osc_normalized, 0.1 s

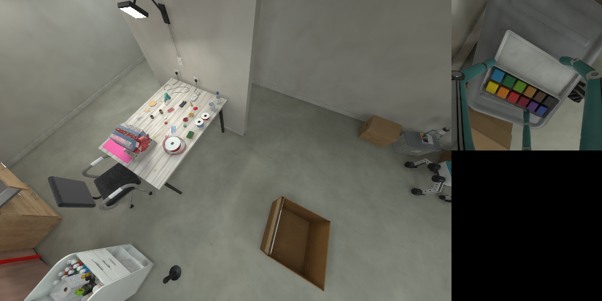R 539 126 308, 1 0 -100, -100 6 -1, 147, tips 0 -77 200, 71 39 200, -71 40 200. Base. Camera -1266 2497 2297, 42 16 -89, 26 -96 -5

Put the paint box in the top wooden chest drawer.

[0.000, -0.006, 0.111, -0.005, 0.009, -0.042, -0.51, 0.000, 0.000, 0.000, 0.000, 0.000, 0.000, 0.000, 0.000, 0.000, 0.000, 0.000, 0.000]
